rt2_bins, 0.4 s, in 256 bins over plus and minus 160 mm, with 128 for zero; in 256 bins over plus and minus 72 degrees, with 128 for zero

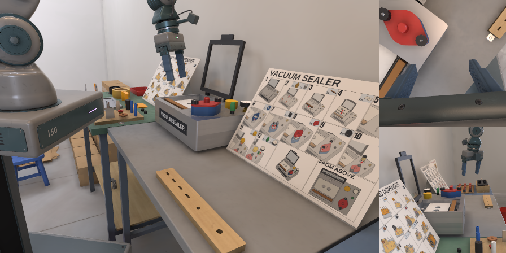R 431 174 240, 22 -6 -97, -25 -97 1, 80. Camera 560 -583 337, -10 94 -32, 99 12 3

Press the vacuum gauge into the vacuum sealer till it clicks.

1 128 128 128 128 128 128 70
